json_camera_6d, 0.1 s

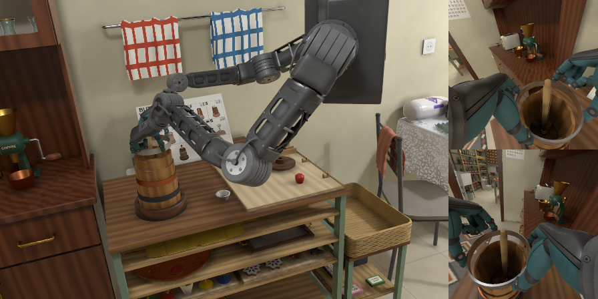R -260 -45 1432, 10 99 -4, -100 10 -1, 58, tips 9 -2 123, 12 99 124, 7 44 70, -10 40 63. L -261 -3 1337, 6 68 73, 100 -10 1, 61, tips 6 6 123, 13 -98 125, 6 -44 70, -10 -40 63. Base. Camera 749, -8 -92 -38
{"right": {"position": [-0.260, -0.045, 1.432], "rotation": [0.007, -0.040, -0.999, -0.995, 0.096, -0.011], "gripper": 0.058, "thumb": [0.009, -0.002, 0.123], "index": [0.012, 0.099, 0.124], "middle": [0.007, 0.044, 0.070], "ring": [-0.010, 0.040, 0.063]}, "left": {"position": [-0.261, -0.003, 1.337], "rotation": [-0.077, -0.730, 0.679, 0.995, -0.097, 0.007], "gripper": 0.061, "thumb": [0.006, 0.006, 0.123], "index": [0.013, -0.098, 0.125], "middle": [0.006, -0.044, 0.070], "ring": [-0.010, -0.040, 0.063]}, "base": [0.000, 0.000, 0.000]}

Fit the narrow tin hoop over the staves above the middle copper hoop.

{"right": {"position": [-0.259, -0.039, 1.428], "rotation": [0.013, -0.045, -0.999, -0.995, 0.097, -0.017], "gripper": 0.044, "thumb": [0.015, 0.001, 0.124], "index": [0.015, 0.093, 0.126], "middle": [0.007, 0.044, 0.070], "ring": [-0.010, 0.040, 0.063]}, "left": {"position": [-0.261, -0.001, 1.342], "rotation": [-0.078, -0.735, 0.673, 0.995, -0.096, 0.011], "gripper": 0.046, "thumb": [0.016, -0.002, 0.125], "index": [0.016, -0.093, 0.126], "middle": [0.006, -0.044, 0.070], "ring": [-0.010, -0.040, 0.063]}, "base": [0.000, 0.000, 0.000]}
